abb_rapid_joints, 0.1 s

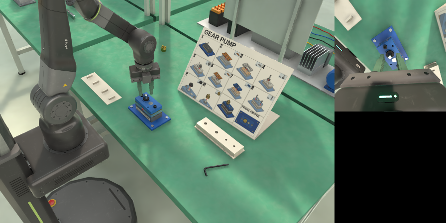R joints -1 22 113 0 45 117, 397 -58 112, 0 0 -100, 90 -43 0, 33. Torso joints 477. Base. Camera -110 -808 879, 46 55 -70, 78 -63 1
MoveAbsJ [-1.2,22.0,112.9,0.0,44.9,116.9], vmax, fine, tool0;
g_MoveTo 32.7;
Set_torso [477.1];
Set_base [0.0,0.0,0.0];

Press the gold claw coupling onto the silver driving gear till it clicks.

MoveAbsJ [-4.6,21.9,108.5,0.0,49.4,120.3], vmax, fine, tool0;
g_MoveTo 49.7;
Set_base [-0.1,-0.1,0.0];
